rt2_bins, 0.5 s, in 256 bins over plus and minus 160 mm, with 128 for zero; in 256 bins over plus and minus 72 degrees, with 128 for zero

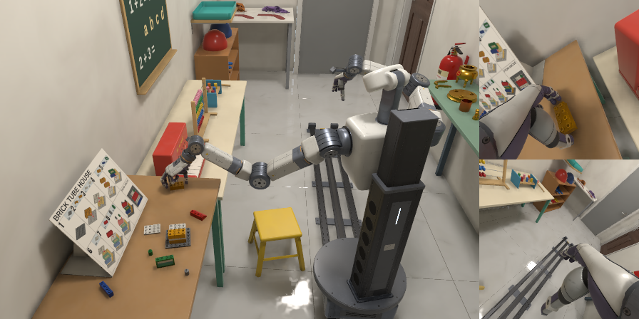R 564 -26 234, 0 0 -100, 100 0 0, 96, tips 15 -12 123, 21 106 124, 4 106 125, -13 107 122, -28 104 102. L 239 854 26, 0 0 -100, 5 -100 0, 75, tips 15 -2 124, 23 -92 125, 6 -91 125, -10 -40 66, -22 -39 59. Base. Camera -1167 780 1076, 82 -13 -56, -17 -99 -2

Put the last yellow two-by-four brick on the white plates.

0 128 128 128 128 128 128 0 128 128 128 128 128 128 128 128 128 128 128 128 128 128 128 128 128 127 128 128 129 83 128 124 128 128 132 128 128 132 128 128 128 128 128 128 128 128 128 128
